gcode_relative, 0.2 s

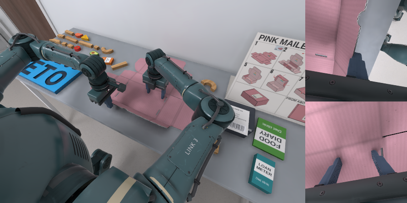R 519 -56 775, 2 0 -100, -2 -100 0, 69. L 340 81 811, -1 1 -100, -100 0 1, 0. Base. Camera 114 -257 1303, 53 29 -80, 46 -89 -1

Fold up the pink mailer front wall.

T1 G91 G1 X0.0 Y0.0 Z0.0 A0.0 B0.0 C0.0 S70.0
T2 G91 G1 X21.9 Y-0.2 Z9.7 A0.0 B0.0 C0.0 S0.1
